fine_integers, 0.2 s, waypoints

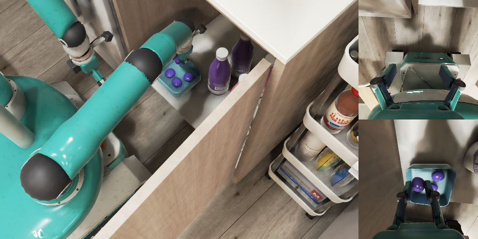R 618 -8 186, 3 17 -98, 1 -98 -17, 32. L 328 62 337, 0 0 -100, 0 -100 0, 96. Camera 158 -579 1432, 23 30 -93, 74 -68 -4
61752,-791,18573,-29672,-39,-468,3151,32807,6180,33699,31403,-8,-8,9600

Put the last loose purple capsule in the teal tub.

61761,-828,18571,-29667,-74,-488,2851,32801,6177,33703,31403,-9,2,9600
